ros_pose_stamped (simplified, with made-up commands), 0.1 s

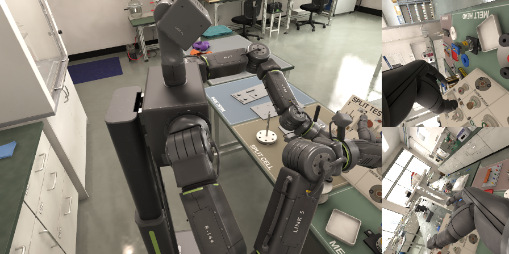R 476 -271 510, 68 73 4, 71 -65 -26, 51, tips 13 -4 104, 13 82 105, 5 37 63, -8 33 56, -18 33 50. L 580 -54 226, 81 10 -57, -12 99 0, 23, tips 13 -15 104, 13 -64 105, 5 -37 62, -8 -34 55, -18 -33 50. Base. Camera 76 -643 852, 1 80 -60, 99 -7 -8
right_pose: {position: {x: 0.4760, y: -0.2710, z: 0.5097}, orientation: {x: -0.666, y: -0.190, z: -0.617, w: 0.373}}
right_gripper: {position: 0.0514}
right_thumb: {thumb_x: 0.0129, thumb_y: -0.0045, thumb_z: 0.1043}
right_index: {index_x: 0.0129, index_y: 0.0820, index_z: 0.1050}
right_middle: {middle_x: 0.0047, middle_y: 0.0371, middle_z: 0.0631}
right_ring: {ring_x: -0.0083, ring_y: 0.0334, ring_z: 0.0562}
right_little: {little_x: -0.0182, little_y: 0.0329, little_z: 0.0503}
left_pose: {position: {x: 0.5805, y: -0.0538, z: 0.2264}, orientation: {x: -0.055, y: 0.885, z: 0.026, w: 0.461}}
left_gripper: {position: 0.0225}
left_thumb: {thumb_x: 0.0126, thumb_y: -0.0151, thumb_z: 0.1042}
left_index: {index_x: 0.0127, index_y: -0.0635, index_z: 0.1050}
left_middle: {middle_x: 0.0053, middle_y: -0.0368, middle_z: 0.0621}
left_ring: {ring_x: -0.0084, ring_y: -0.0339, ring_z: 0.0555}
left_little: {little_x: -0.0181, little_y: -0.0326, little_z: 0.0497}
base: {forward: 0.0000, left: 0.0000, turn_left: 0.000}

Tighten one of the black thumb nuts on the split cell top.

right_pose: {position: {x: 0.4787, y: -0.2575, z: 0.4639}, orientation: {x: -0.679, y: -0.230, z: -0.595, w: 0.364}}
right_gripper: {position: 0.0327}
right_thumb: {thumb_x: 0.0129, thumb_y: 0.0085, thumb_z: 0.1043}
right_index: {index_x: 0.0129, index_y: 0.0680, index_z: 0.1050}
right_middle: {middle_x: 0.0047, middle_y: 0.0371, middle_z: 0.0630}
right_ring: {ring_x: -0.0083, ring_y: 0.0334, ring_z: 0.0558}
right_little: {little_x: -0.0180, little_y: 0.0331, little_z: 0.0503}
left_pose: {position: {x: 0.5793, y: -0.0519, z: 0.1866}, orientation: {x: -0.097, y: 0.882, z: 0.048, w: 0.459}}
left_gripper: {position: 0.0230}
left_thumb: {thumb_x: 0.0127, thumb_y: -0.0146, thumb_z: 0.1042}
left_index: {index_x: 0.0127, index_y: -0.0637, index_z: 0.1050}
left_middle: {middle_x: 0.0053, middle_y: -0.0369, middle_z: 0.0622}
left_ring: {ring_x: -0.0084, ring_y: -0.0340, ring_z: 0.0556}
left_little: {little_x: -0.0179, little_y: -0.0327, little_z: 0.0498}
